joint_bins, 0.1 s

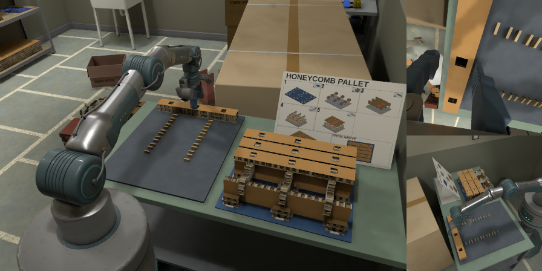R joints 8 70 39 0 69 -90, 796 -111 73, 3 0 -100, -99 14 -3, 67. Torso joints 186. Base. Camera -500 -481 872, 79 20 -58, 22 -98 -5

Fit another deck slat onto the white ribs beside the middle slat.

128 130 127 128 127 128 189 128 128 128 128
